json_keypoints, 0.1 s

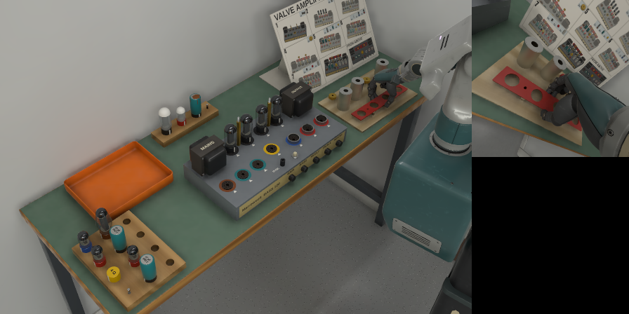R 402 -547 28, -1 0 -100, 98 -19 -1, 37, tips 15 21 124, 23 73 125, 7 73 125, -10 40 60, -21 40 55. Base. Camera -108 866 1175, 44 -56 -70, -79 -62 0
{"arm": {"points": [403.0, -547.4, 147.8, 374.3, -542.0, 28.0, 430.4, -552.6, 27.6], "thumb": [15.3, 21.0, 124.2], "index": [23.4, 73.1, 125.3], "middle": [6.5, 73.0, 125.1], "ring": [-9.5, 40.2, 60.4], "little": [-21.0, 39.8, 54.8]}, "base": [0.0, 0.0, 0.000]}

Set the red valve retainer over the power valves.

{"arm": {"points": [403.7, -547.6, 155.0, 382.5, -543.5, 35.1, 424.0, -551.3, 34.9], "thumb": [16.8, 36.0, 121.3], "index": [22.6, 64.7, 123.9], "middle": [6.2, 64.6, 122.9], "ring": [-9.5, 40.2, 57.4], "little": [-21.0, 40.8, 52.7]}, "base": [0.0, -0.1, 0.000]}
